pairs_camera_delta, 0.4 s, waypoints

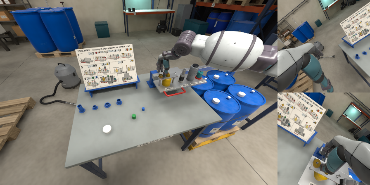R 163 -140 711, 0 72 69, -28 -66 69, 35, tips 19 32 153, 34 87 154, 9 87 154. L -648 -32 340, 0 72 70, 25 68 -69, 119, tips 21 14 152, 30 -130 154, 6 -130 154. Base. Head -14 44. Camera 647, 0 -72 -69

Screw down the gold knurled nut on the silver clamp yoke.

R: position x=-15 y=+15 z=-16 rotation rx=-0.1 ry=+0.0 rz=-0.1 grip=+6 thumb thumb_x=+3 thumb_y=-6 thumb_z=+1 | L: position x=-1 y=+1 z=+1 thumb thumb_x=+0 thumb_y=+0 thumb_z=+0
